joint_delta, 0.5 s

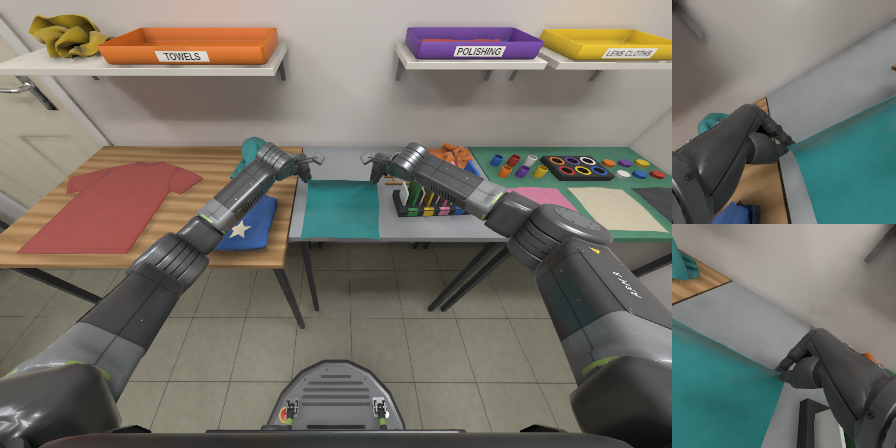R joints 74 28 -77 69 44 -45 55, 696 -125 73, 17 20 -96, 98 0 17, 0, tips 7 41 125, 18 46 124, 6 45 63, -10 43 56, -22 42 51. L joints 61 17 -50 67 28 -57 41, 696 96 72, 17 -18 -97, -99 0 -17, 0, tips 10 -48 123, 24 -44 123, 6 -45 63, -10 -42 56, -22 -42 51. Torso joints 262. Base. Head 0 47. Camera 106 0 565, 63 0 -78, 0 -100 0

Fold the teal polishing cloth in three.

R476531507573419499565501t509517495i502489495m500500500r500500500l500500500 L464527502577452502540500t506490497i496508496m500500500r500500500l500500500 B500500500
